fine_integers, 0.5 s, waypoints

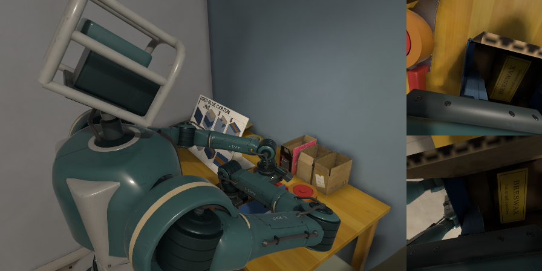R 353 45 62, 4 7 -100, 100 -7 4, 0. L 516 33 61, -4 -8 -100, -100 8 3, 0. Base. Camera -82 -497 756, 48 74 -46, 82 -57 -7
35323,4494,6185,-22777,-21287,-1244,0,51574,3274,6092,20787,-22478,442,0,0,0,0

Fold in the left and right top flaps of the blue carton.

38534,4737,10346,-23767,-22050,-3470,0,48321,2983,10202,19735,-21526,-1604,21,9,10,2
